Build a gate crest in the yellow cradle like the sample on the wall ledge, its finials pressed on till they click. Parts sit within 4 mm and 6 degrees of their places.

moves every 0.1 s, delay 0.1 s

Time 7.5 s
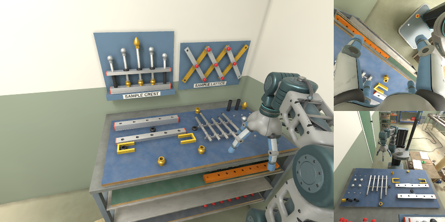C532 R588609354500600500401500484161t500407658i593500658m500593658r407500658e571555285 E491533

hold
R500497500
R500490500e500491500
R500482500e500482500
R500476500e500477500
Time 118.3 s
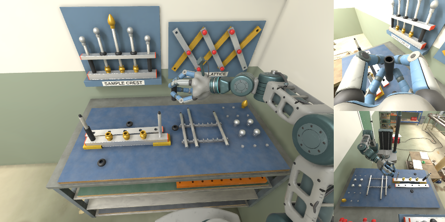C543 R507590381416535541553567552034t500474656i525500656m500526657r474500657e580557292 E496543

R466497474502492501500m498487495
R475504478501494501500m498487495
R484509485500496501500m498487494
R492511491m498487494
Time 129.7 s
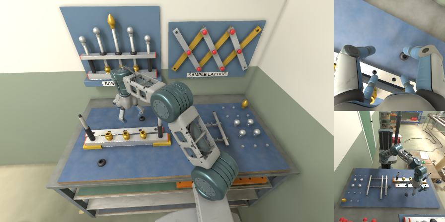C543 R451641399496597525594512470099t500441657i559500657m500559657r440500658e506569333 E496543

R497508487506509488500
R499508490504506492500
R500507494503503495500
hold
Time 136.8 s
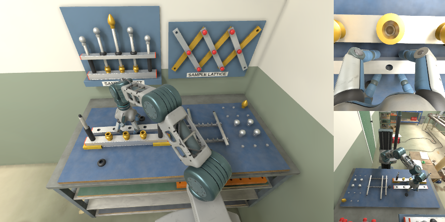C543 R451661387500600500424500565068t500457657i544500657m500544657r456500657e499574338 E496543

Rt500505500i495500500m500495500r505500500
Rt500505500i495500500m500495500r505500500
Rt500501500i499500500m500499500r501500500
Rt500511496i482500494m500482494r518500494
Rt500522491i466500485m500466485r534500485
Rt500530486i456500476m500456476r544500476
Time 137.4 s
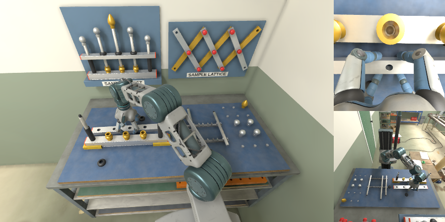C543 R451661387500600500424500565057t500462657i538500657m500538657r461500657e499574338 E496543

R500496500t500528487i458500477m500458477r542500477
R500489500i459500478m500459478
R500479500
R500470498
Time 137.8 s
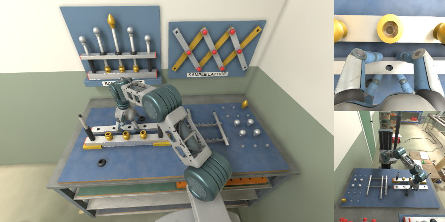C543 R451659387500600500424500565054t500464656i537500657m500537657r463500657e499574338 E496543

R500459496
R499451493
R500447491
R501446490500501500500
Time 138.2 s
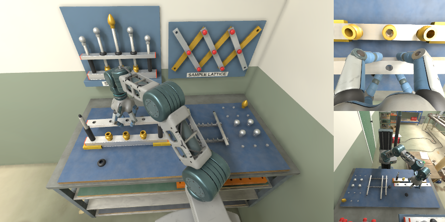C543 R450642385500600500424500565054t500464656i537500657m500537657r463500657e500570335 E496543

R503446489
R504446487
R505447486e497487485
R505450486500501500500e493488484
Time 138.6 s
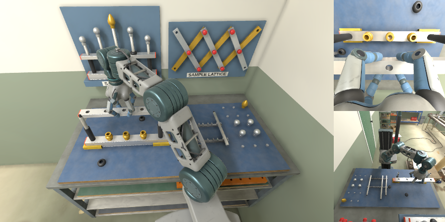C543 R452619380500600500425500566054t500464656i537500657m500537657r463500657e502565330 E496543

R502456485
R500464487
R499476490
R497488493
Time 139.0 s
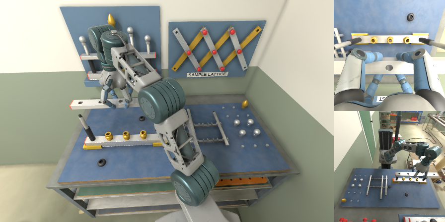C543 R453602375500600500426500567054t500464656i537500657m500537657r463500657e499561325 E496543

R497496495
hold
R501499500
hold
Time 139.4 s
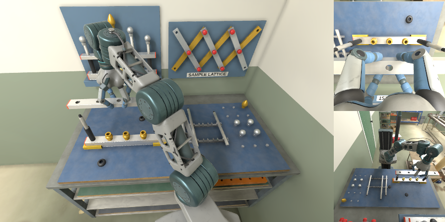C543 R452601374500600500425500567054t500464656i537500657m500537657r463500657e498561324 E496543

hold
R501502495
R501505489
R501509483
R501512481
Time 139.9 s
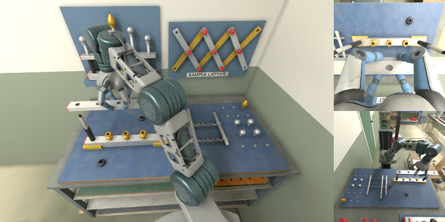C543 R452604370500600500426500567054t500464656i537500657m500537657r463500657e501559321 E496543

R501512486500501500500
R501510493
R501508498
R501506500
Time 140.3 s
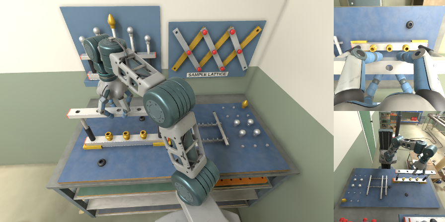C543 R452609366500600500426500567054t500464656i537500657m500537657r463500657e504557318 E496543

R501505500
R500505500
R500504499
R500504499
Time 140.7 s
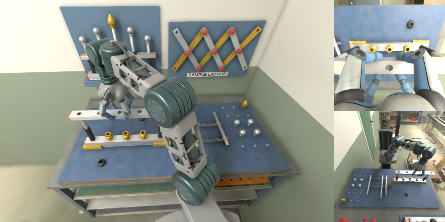C543 R452612366500600500426500567054t500464656i537500657m500537657r463500657e505556318 E496543

R500504500e497499496
R500503500e496498495
Re498499496
hold
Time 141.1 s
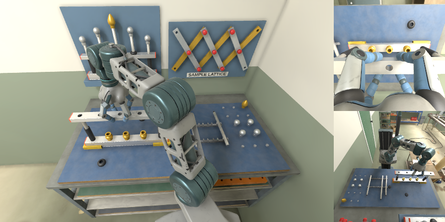C543 R452614366500600500426500567054t500464656i537500657m500537657r463500657e504556317 E496543

hold
Rt500526489m500459477
hold
hold
R501505500
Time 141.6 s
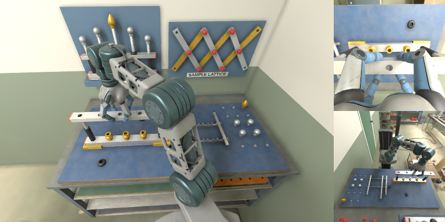C543 R452614366500600500426500567054t500464656i537500657m500537657r463500657e504556316 E496543

R501512500
R501518499
R501520499
R500521500
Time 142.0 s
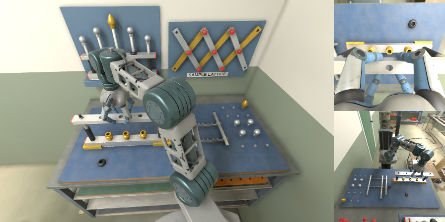C543 R452619366500600500426500567054t500464656i537500657m500537657r463500657e504556316 E496543

R500520500
R500516500
R501510499
hold
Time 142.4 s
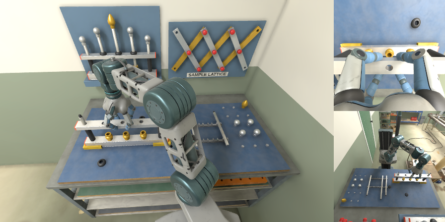C543 R452628366500600500426500567054t500464656i537500657m500537657r463500657e504556317 E496543

hold
R500499500
hold
R500500500t500520492i468500485m500468485r532500485
R500501500t500507498i488500496m500488496r512500496
Rt500499500i501500500m500501500r499500500
Rt500497500i503500500m500503500r497500500
R500500500t500495500i505500500m500505500r495500500
Rt500492500i507500500m500507500r493500500
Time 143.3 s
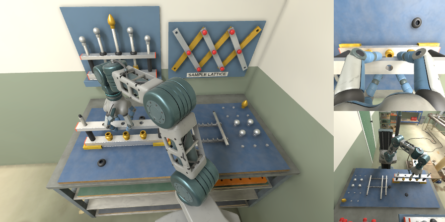C543 R452629366500600500426500567059t500461656i539500657m500539657r461500657e504556317 E496543

R500498500t500492501i508500501m500508501r493500501
R500493500t500495501i505500501m500505501r496500501
R500487499t500499501i502500501
R500482498m500499500
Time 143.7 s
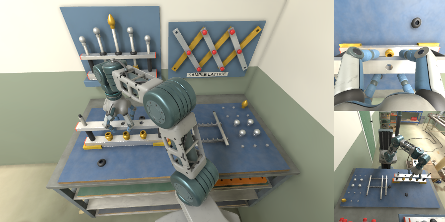C543 R452628366500600500426500567075t500453657i547500657m500547657r454500657e504556317 E496543

R498480496i499500500m500499500
R492483489500499500500
R486488480
R477493471500499500500
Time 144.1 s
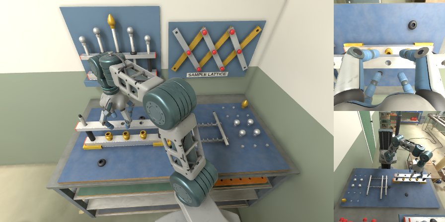C543 R450620364500600500426500567074t500454658i547500658m500546658r453500658e504556315 E496543

R470498466500498500500
R467507465
R467515466500498500500
R471524470500497500500
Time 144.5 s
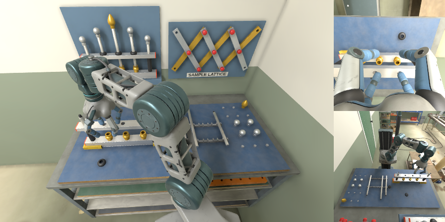C543 R437621349500600500424500565074t500454658i546500658m500546658r453500658e497555309 E496543

R476532475
R482540481499498500500
R488545486
R494542491500498501500
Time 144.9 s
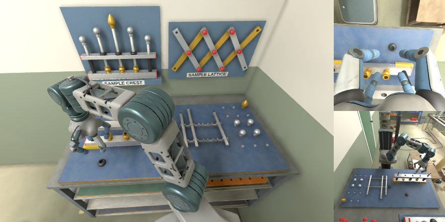C543 R428633340501600500422500563074t500454658i546500658m500546658r453500658e492557307 E496543

R497535495
R500525498
R500518500
R500509500
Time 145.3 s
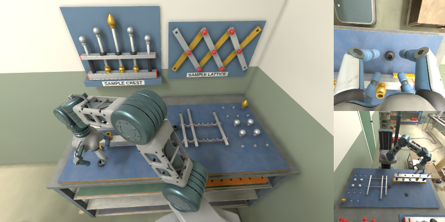C543 R426648337500600500421500562074t500454658i546500658m500546658r453500658e488559308 E496543

hold
hold
hold
R500503500t500506500i493500500m500494500r506500500
R500507500t500512500i487500500m500488500r513500500
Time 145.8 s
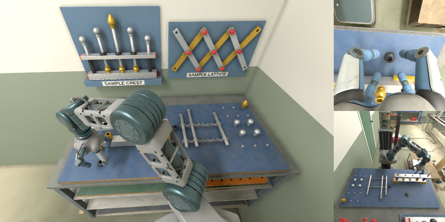C543 R426650337500600500421500562074t500454658i546500658m500546658r453500658e487559308 E496543

R500509500t500512500m500488500
R500509500t500508498i488500497m500488497r512500497
R500509500t500503500i497500500m500496500r504500500
R501508500t500509497i486500495m500487495r513500495
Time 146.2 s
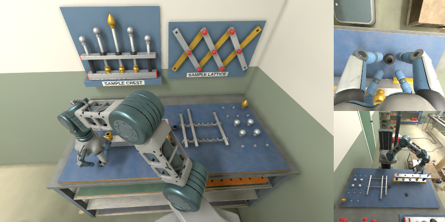C543 R426654337500600500421500562048t500466657i533500657m500533657r467500657e486560309 E496543

R500508501t500499501i501500501m500501501r499500501
R500509501t500499501
R500509500
R500509500i504500501
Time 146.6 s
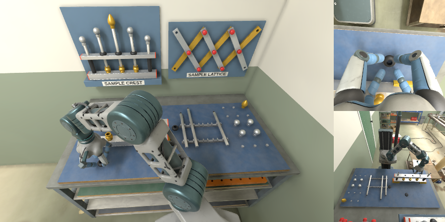C543 R426658337500600500421500562043t500468657i530500656m500530656r470500656e485561310 E496543

R500508500
R500507500
R500504500
hold
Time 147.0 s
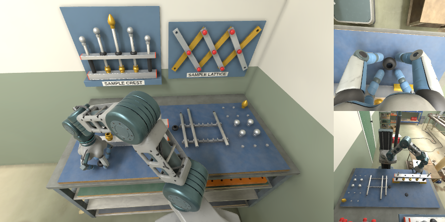C543 R426661337500600500421500562047t500467658i533500657m500533657r467500657e484562310 E496543

hold
Rt500505500i495500500m500496500r505500500
hold
Rt500505500m500496500
R500501500t500505500i495500500m500496500r505500500
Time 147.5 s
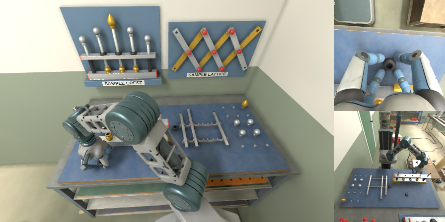C543 R426661337500600500421500562040t500471658i530500657m500530657r470500657e484562310 E496543

Rt500505500i495500500m500496500r505500500
Rt500505500i495500500m500496500
Rt500503500i498500500m500495500r502500500
Rt500503498i496500498m500496498r504500498
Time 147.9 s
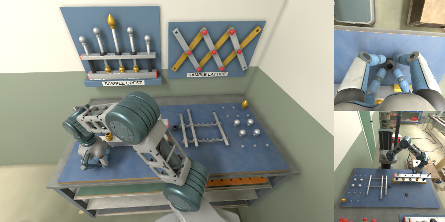C543 R426661337500600500421500562034t500475658i526500658m500527658r474500658e484562310 E496543

Rt500506497i491500496m500492496r509500496
Rt500508496i487500494m500488494r513500494
R500497500i488500495r512500495
R500490500
R500480500
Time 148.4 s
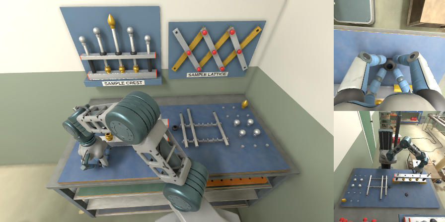C543 R426661337500600500421500562031t500476657i525500657m500526657r475500657e484562310 E496543

R501471501
R502462503500499500500
R504454505500498500500
R506449508500496499500
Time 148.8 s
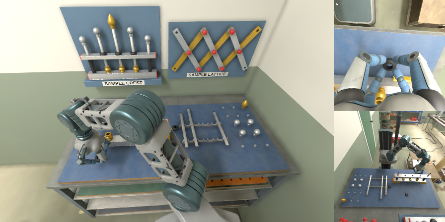C543 R426650338500600500421499561031t500476657i525500657m500526657r475500657e488559308 E496543

R508448513500496499500
R508452519500496500500
R507458526500496500500
R505467533499497499500
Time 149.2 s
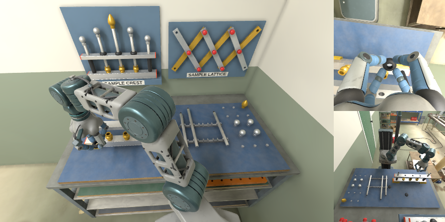C543 R430626344499600501417499556031t500476657i525500657m500526657r475500657e493557309 E496543

R503477540
R502486541
R500494537
R499500528
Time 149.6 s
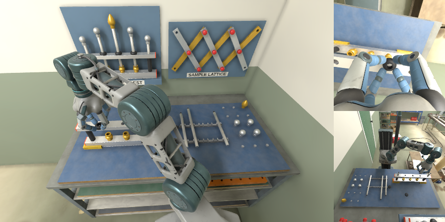C543 R431617358500600500416500555031t500476657i525500657m500526657r475500657e489561316 E496543

R499505518
R500505510
hold
hold
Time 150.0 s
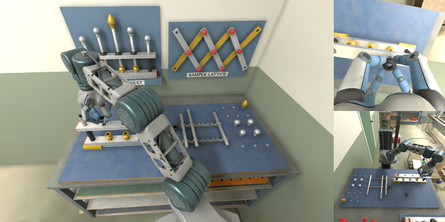C543 R431618366500600499416501555031t500476657i525500657m500526657r475500657e485565321 E496543

hold
hold
R501504498
R501508497
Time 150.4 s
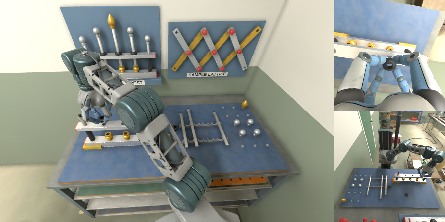C543 R431618366500600500416500555031t500476657i525500657m500526657r475500657e485565321 E496543

R501509496
R501509497e502495493
R501507498
R500506499
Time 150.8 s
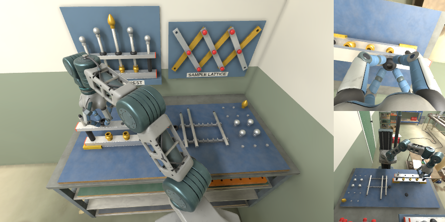C543 R431622365500600500416500555031t500476657i525500657m500526657r475500657e486564320 E496543

R500504500
R500503500
hold
hold
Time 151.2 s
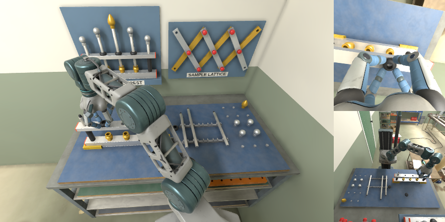C543 R431624365500600500416500555031t500476657i525500657m500526657r475500657e486563319 E496543

hold
R501501500t500503499i494500498m500495498r506500498
Rt500501500i499500500m500500501r499500500
Rt500498500i502500500m500502500r498500500
R500500501t500496500i504500500m500504500r496500500
R500495501t500492500i507500500m500507500r493500500
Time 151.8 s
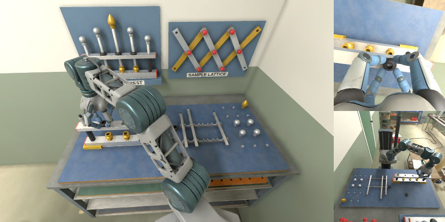C543 R431624365500600500416500555033t500475657i526500657m500527657r474500657e487563319 E496543

R500488500t500492500i507500500m500508500r493500500
R502483501t500495500i505500500m500504500r495500500
R504482504m500501500
R510486512500502500500
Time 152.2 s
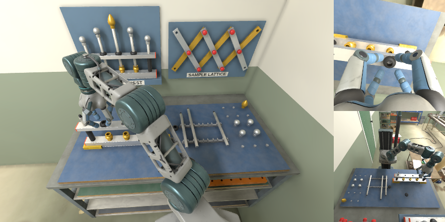C543 R431620365500600500416500555048t500467657i533500657m500534657r467500657e486563320 E496543

R517491518500505500500
R525498526500508500500
R529505532500511500500
R531512536500514500500
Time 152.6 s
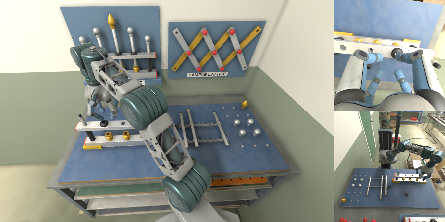C543 R439616374500600500421500562048t500467657i534500657m500533657r466500657e490564325 E496543

R532518536500516500500
R531524535500517500500
R528528534500517500500
R525533533501516500500
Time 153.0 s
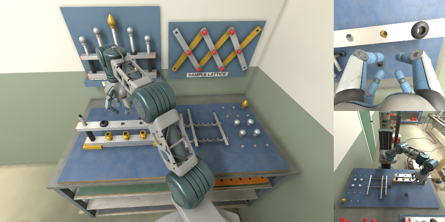C543 R451623387500600500435501576048t500467657i534500657m500533657r466500657e494566331 E496543

R523536531501515500500
R519536528500512500500
R515535527500509501500
R511531523
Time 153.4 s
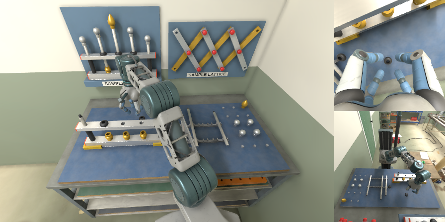C543 R461638400500600499453501588048t500467657i534500657m500533657r466500657e497571339 E496543

R508525518501501500500
R504518512
R502513506
R501506503
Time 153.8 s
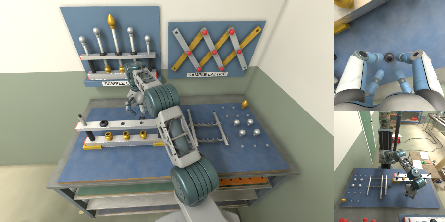C543 R464649408500600500457500590048t500467657i534500657m500533657r466500657e498577345 E496543

hold
hold
hold
hold
R501506500
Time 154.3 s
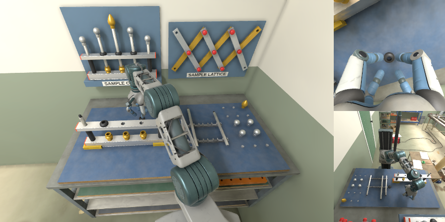C543 R464650409500600500457500590048t500467657i534500657m500533657r466500657e498578346 E496543

R501513500
R501519500
R500522500500501500500
R500520500
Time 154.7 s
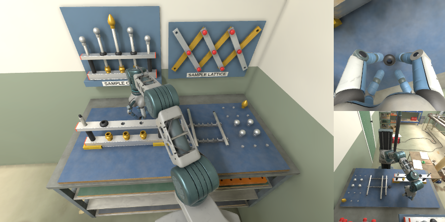C543 R465656409500600500457500590048t500467657i534500657m500533657r466500657e498578346 E496543

R500515500
R501507500
R501502499
hold
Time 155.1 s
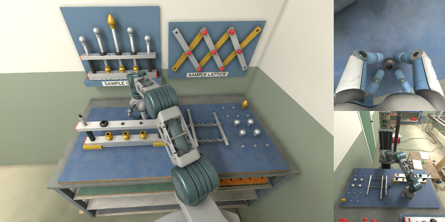C543 R465662409500600500457500590048t500467657i534500657m500533657r466500657e498580347 E496543

hold
Rt500504500i496500500m500496500r504500500
hold
Rm500496500
Rt500504500i496500500m500496500r504500500
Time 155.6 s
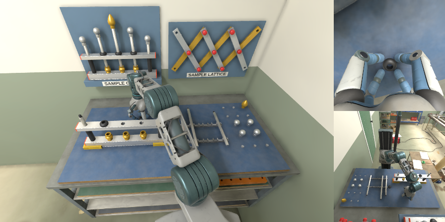C543 R465662409500600500457500590042t500470657i531500657m500530657r469500657e498580347 E496543

Rt500504500i496500500m500496500r504500500
Rt500504500i496500500m500496500r504500500
Rt500504500i496500500m500496500r504500500
Rt500504500i496500500m500496500r504500500
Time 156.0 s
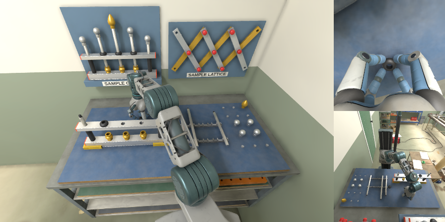C543 R465661409500600500457500590033t500474657i526500657m500526657r474500657e498580347 E496543

Rt500499500i496500500m500501500r504500500
Rt500501499i498500499m500498499r502500499
Rt500504498i494500497m500493497r506500497
Rt500508497i489500495m500488495r511500495
R500500500t500508497i488500495m500488495r512500495
R500495500
R500489500
R498482496
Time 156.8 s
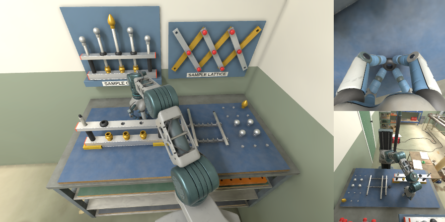C543 R465661409500600500457500590030t500476657i524500657m500525657r476500657e498579347 E496543

R496478491
R494472485
R494466481
R494460478
